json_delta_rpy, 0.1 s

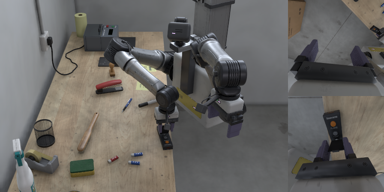R 294 113 75, -3 -7 -100, 94 -35 0, 39. L 364 525 406, 0 0 -100, -11 -99 0, 94. Camera 1022 1184 1106, -42 -72 -56, -86 50 0

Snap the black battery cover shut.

{"right": {"position": {"x": -0.5, "y": -2.0, "z": 0.4}, "rotation": {"roll": 1.8, "pitch": -0.7, "yaw": 0.0}, "grip": 0.38}, "left": {"position": {"x": 0.0, "y": -0.1, "z": 0.0}}}
